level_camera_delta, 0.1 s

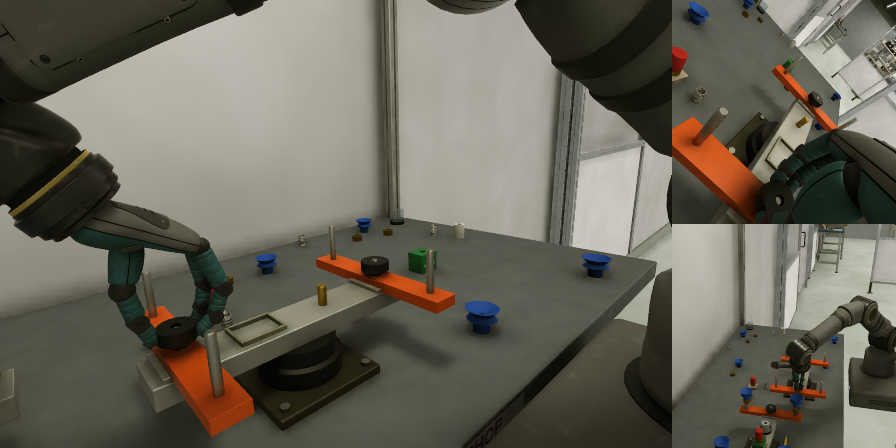R -142 149 291, 0 100 0, 80 0 60, 24, tips 12 21 104, 19 57 105, 3 58 105. Base. Camera 247, -1 23 97, 100 6 0

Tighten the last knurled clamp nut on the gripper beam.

R500500500501501500486t501506499i499497500m500498499
